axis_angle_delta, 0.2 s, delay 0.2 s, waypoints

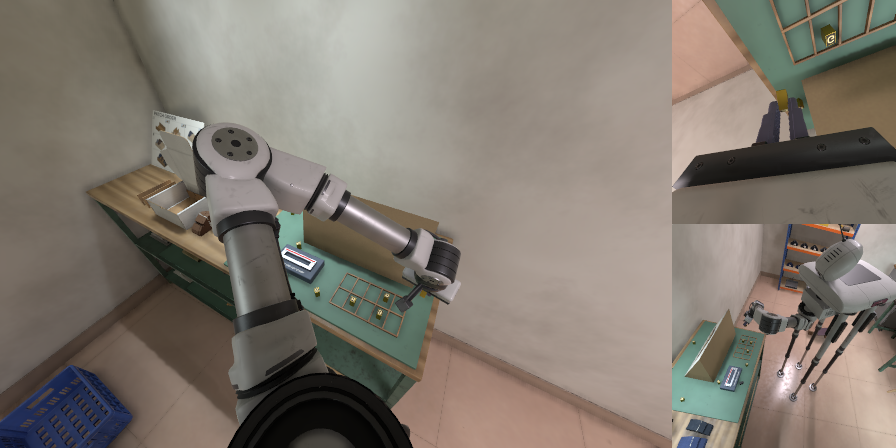R 531 -291 953, 27 -29 -92, 73 68 0, 13. Base. Head -9 43. Camera 252 -11 1479, 72 -11 -68, -15 -99 0

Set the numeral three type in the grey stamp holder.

position: 0.0 -0.1 0.0; rotation: -0.43 0.52 0.74 0.8; gripper: 0.8
base: 0.3 0.6 0.1
